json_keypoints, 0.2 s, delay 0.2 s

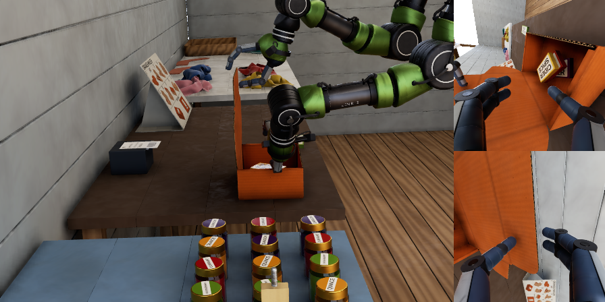R 670 -35 1080, 84 1 -54, 54 0 84, 42, tips 0 -30 145, 12 29 147, -12 29 147. L 583 102 911, 17 -92 -34, -7 33 -94, 60, tips 0 39 145, 12 -38 146, -12 -38 147. Base. Camera 578 1594 1326, 8 -96 -27, -100 -7 -5
{"right": {"points": [569.0, -35.6, 1145.0, 653.4, -34.8, 1054.3, 686.7, -34.5, 1106.3], "thumb": [0.0, -29.9, 145.4], "index": [11.5, 29.0, 146.6], "middle": [-11.5, 28.9, 146.6]}, "left": {"points": [562.7, 212.7, 951.9, 580.6, 115.0, 873.7, 586.0, 88.4, 948.7], "thumb": [0.0, 39.1, 145.4], "index": [11.5, -37.8, 146.5], "middle": [-11.5, -37.8, 146.5]}, "base": [0.0, 0.0, 0.000]}

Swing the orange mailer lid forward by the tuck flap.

{"right": {"points": [567.3, -35.2, 1115.1, 656.8, -34.3, 1029.4, 687.0, -34.1, 1083.2], "thumb": [0.0, -29.2, 145.5], "index": [11.5, 29.5, 146.5], "middle": [-11.5, 29.1, 146.5]}, "left": {"points": [561.8, 211.9, 943.3, 579.9, 114.4, 864.7, 585.4, 87.6, 940.3], "thumb": [0.0, 39.3, 145.6], "index": [11.5, -37.9, 146.5], "middle": [-11.5, -37.9, 146.5]}, "base": [0.0, -0.1, 0.000]}
